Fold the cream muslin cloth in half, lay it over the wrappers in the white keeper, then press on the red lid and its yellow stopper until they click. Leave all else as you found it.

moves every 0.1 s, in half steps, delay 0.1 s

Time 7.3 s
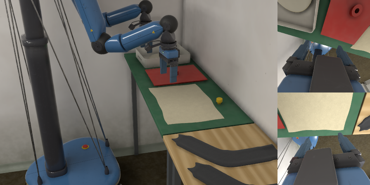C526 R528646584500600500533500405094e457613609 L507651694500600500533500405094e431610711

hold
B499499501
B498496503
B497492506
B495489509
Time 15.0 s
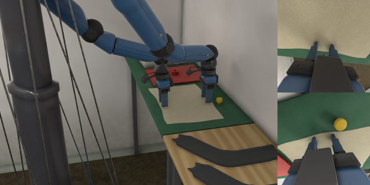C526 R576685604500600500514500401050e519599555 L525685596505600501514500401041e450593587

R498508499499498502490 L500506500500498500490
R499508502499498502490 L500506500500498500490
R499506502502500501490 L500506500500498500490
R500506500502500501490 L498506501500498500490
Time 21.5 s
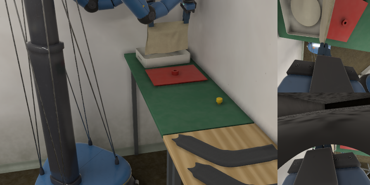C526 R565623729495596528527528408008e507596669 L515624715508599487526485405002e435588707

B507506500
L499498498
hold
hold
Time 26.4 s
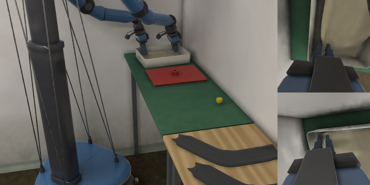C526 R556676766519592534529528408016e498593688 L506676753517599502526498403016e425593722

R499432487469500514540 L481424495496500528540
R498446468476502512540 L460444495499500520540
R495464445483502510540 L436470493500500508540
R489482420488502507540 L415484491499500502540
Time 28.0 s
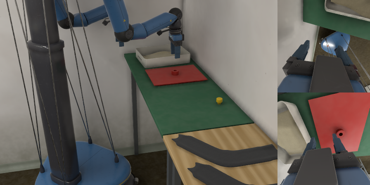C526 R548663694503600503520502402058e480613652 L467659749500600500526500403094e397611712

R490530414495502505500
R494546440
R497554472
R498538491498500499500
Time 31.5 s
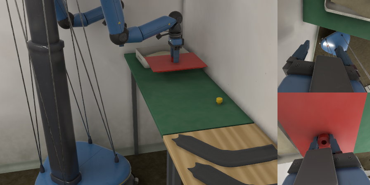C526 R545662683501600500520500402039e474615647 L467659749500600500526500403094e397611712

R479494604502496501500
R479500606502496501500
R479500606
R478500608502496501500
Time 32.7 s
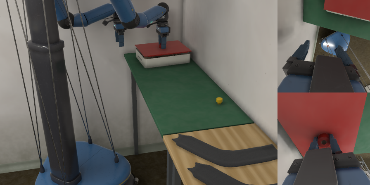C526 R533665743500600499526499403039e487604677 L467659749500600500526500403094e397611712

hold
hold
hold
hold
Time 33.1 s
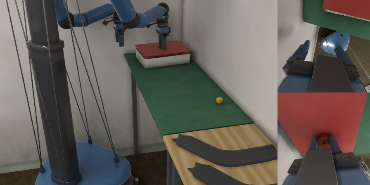C526 R533665743500600500526500403039e487604678 L467659749500600500526500403094e397611712

R499506502501498498500
R499514502
R498516499
R498512499
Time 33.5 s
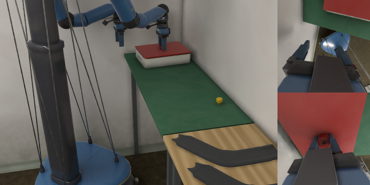C526 R533667743501600500527500404039e487604678 L467659749500600500526500403094e397611712

R498506499
hold
R500500500500500500500
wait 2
R500506500
R500514500
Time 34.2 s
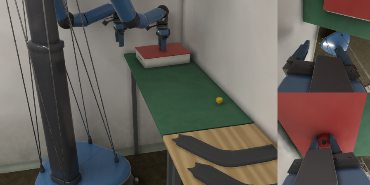C526 R533668743501600500527500404039e487603678 L467659749500600500526500403094e397611712

R500520500
R500528500
R498534499
R498540499
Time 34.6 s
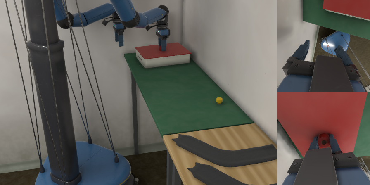C526 R533669743501600500527500404039e487603679 L467659748500600501526501403094e397611712

R499542498
hold
hold
R498516499
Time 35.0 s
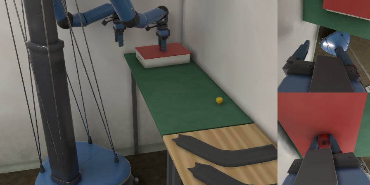C526 R533669743501600500527500404040e487603679 L467659748500600501526501403094e397611712

R498498499
R498494499
hold
hold
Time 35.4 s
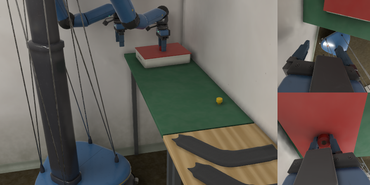C526 R533669743501600500527500404039e486604677 L468659749500600500526500403094e397611712

hold
hold
hold
R499496502500500500517
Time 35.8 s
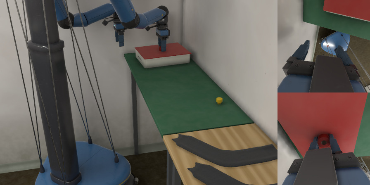C526 R533669743501600500527500404039e487604678 L467659749500600500526500403094e397611712

R500498500
hold
R500500500
hold
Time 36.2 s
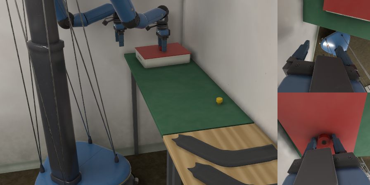C526 R533669743501600500527500404056e487603678 L467659749500600500526500403094e397611712

hold
hold
hold
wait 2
R499466496
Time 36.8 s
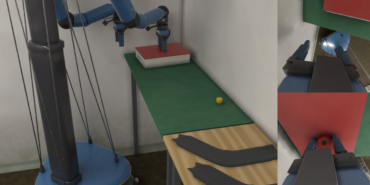C526 R533669743501600500527500404056e487603678 L467659749500600500526500403094e397611712

R504436487500500500490
R517448455
R528476421
R535492404
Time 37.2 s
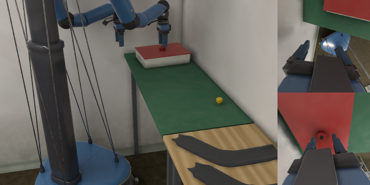C526 R535660739501600500527500404056e486605675 L467659749500600500526500403094e397611712

R538498400
R537502402
R535504404
R535502404
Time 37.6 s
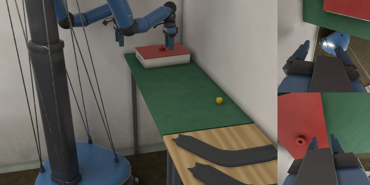C526 R543659717501600501527500404046e484610663 L467659749500600500526500403094e397611712

R535502402
R535502402
R535502402
R537502404
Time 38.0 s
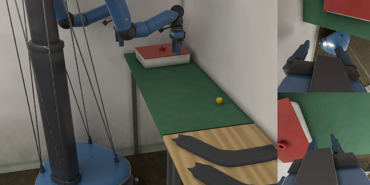C526 R550660695500600501527500404046e483612654 L467659749500600500526500403094e397611712

R537502402
R537502402
R537502404
R537500404
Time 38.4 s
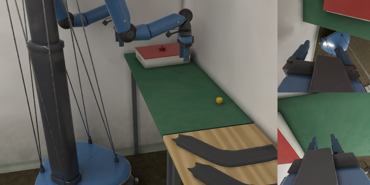C526 R559660674500600501527500404046e484613648 L467659749500600500526500403094e397611712

R535500402
R535502402
R537502404
R537500404
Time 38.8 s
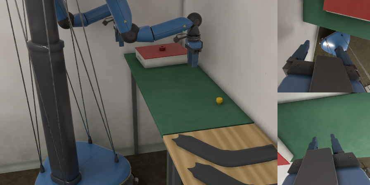C526 R567661652500600501527501404046e488612643 L467659749500600500526500403094e397611712

R535502404
R537502402
R537500402
R535500404498502499500
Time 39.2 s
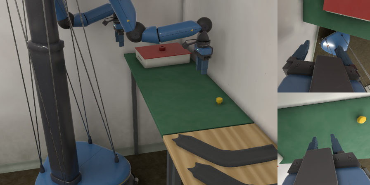C526 R575661630500600501527500404046e496609637 L467659749500600500526500403094e397611712

R535502404
R535502404
R534504406
R531524417
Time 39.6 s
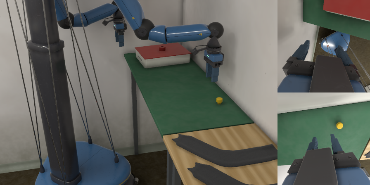C526 R583662609500600500526500403046e506603628 L467659749500600500526500403094e397611712

R525544432
R515554461
R506552485
R501532498
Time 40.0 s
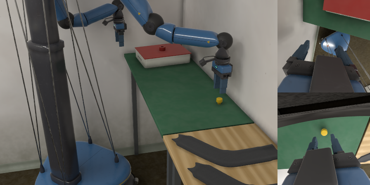C526 R589670594500600500526500403046e515595620 L467659749500600500526500403094e397611712

R499510502
hold
hold
R499514502499500502500
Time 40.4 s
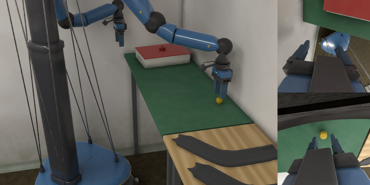C526 R589674593500600500526500403046e516594620 L467659749500600500526500403094e397611712

R501530502
R501532502
R499526502
R500514500
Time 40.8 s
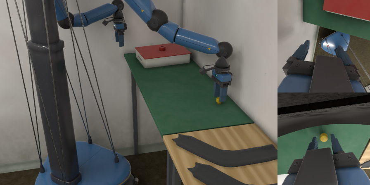C526 R589680594499600500526500403046e519591619 L467659749500600500526500403094e397611712

hold
hold
R498498499500500500460
R500500500500500500460
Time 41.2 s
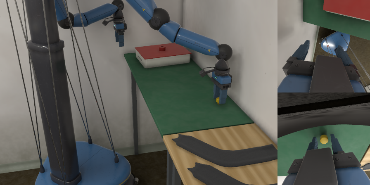C526 R589681594500600500526500403046e520590619 L467659749500600500526500403094e397611712

R500500500500500500460
R500498500500500500463
hold
hold
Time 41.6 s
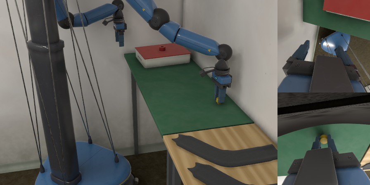C526 R589681594500600500526500403026e520590619 L467659749500600500526500403094e397611712

R500500500
hold
hold
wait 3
R500464500
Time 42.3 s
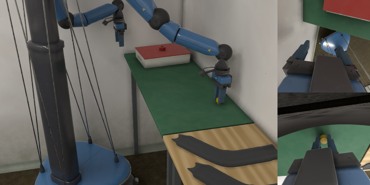C526 R589681594500600500526500403026e520590619 L467659749500600500526500403094e397611712

R500426500
R496406505
R492402514
R482420543
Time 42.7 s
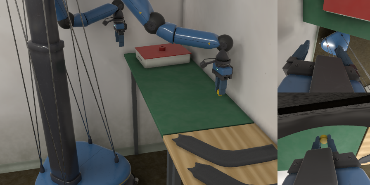C526 R589668594500600499526499403026e515596621 L467659749500600500526500403094e397611712

R472446571
R466474592
R462494601
R461500603
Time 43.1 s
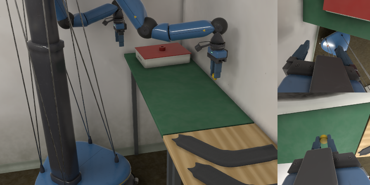C526 R584655608500600499526499403026e506603628 L467659749500600500526500403094e397611712

R462500600502500501500
R462500600
R462502601
R462502601
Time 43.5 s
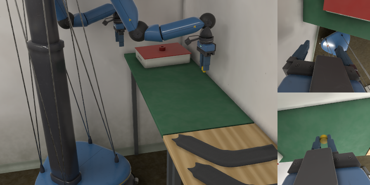C526 R575655631500600499526499403026e496609637 L467659749500600500526500403094e397611712

R462500600
R462500600
R462500600
R462500600
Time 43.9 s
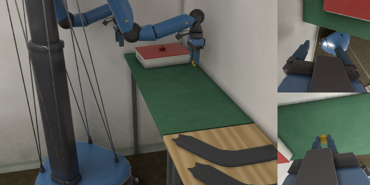C526 R567655653500600499526499403026e489611643 L467659749500600500526500403094e397611712

R462500600
R462498600
R462500600
R464500600
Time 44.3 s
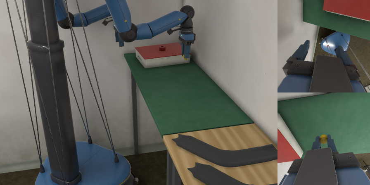C526 R558655675500600499526499403026e485612649 L467659749500600500526500403094e397611712

R465500598
R463500598
R462498600
R464498600
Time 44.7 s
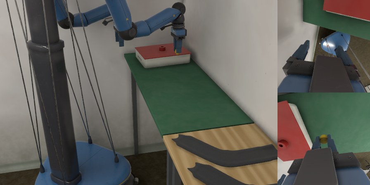C526 R550656698500600499526499403026e484612655 L467659749500600500526500403094e397611712

R462500600
R462498600
R464498600
R463500598
